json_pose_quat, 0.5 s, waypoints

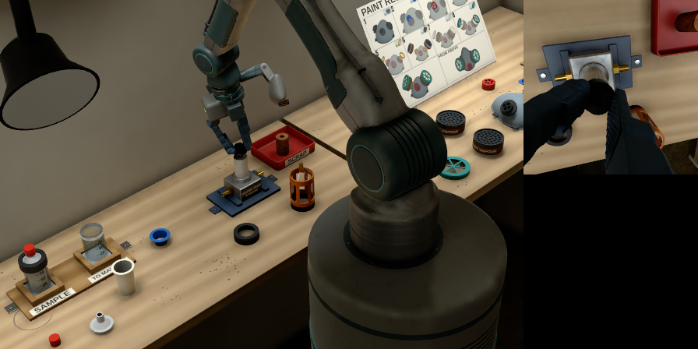R 581 -103 144, -6 -17 -98, -40 -90 18, 23. Base. Camera -734 884 1279, 63 -49 -60, -65 -76 -6
{"arm": {"position": [0.581, -0.103, 0.144], "rotation": [0.088, 0.975, -0.205, -0.013], "gripper": 0.023}, "base": [0.000, 0.000, 0.000]}

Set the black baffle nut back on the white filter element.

{"arm": {"position": [0.581, -0.103, 0.137], "gripper": 0.012}}
